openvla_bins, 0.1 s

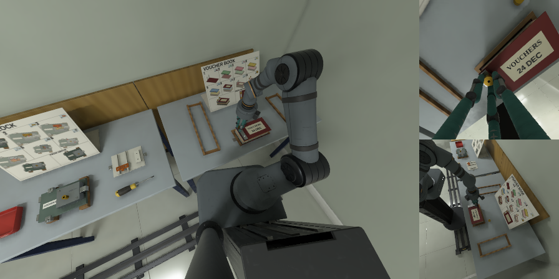R 189 -76 863, 1 48 88, 93 -33 18, 23. Base. Camera 807, 0 -47 -88

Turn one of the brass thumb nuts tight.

128 128 128 128 108 90 77 128 128 128
